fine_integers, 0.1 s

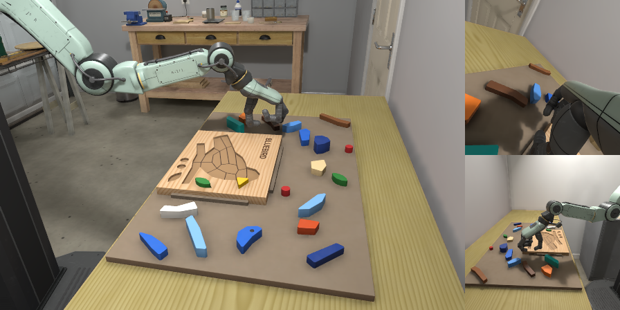R 777 94 53, 3 -1 -100, 98 17 3, 19, tips 22 30 129, 23 83 131, 8 53 90, -14 48 79. Base. Camera 747 -948 509, -7 88 -47, 100 6 -4
77688,9412,5321,20035,23794,253,1925,2244,2965,12895,2280,8320,13054,820,5279,8987,-1354,4834,7934,0,0,0

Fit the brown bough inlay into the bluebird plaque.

78739,13914,5280,18410,25149,413,1936,2258,2981,12898,2265,8261,13104,822,5282,8912,-1355,4839,7866,0,0,0
